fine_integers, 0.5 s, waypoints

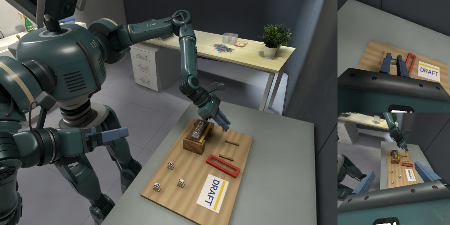R 383 -205 343, 18 88 -44, 93 -1 37, 110. L 595 174 142, 73 4 -68, 8 -100 3, 17. Base. Camera 691 -448 675, -38 69 -61, 89 46 -4
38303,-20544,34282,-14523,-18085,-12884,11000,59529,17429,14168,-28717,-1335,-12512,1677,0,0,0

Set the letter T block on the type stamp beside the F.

38297,-20555,34277,-14531,-18091,-12883,11000,55640,18958,14588,-30504,7638,-12443,0,-7,-10,0
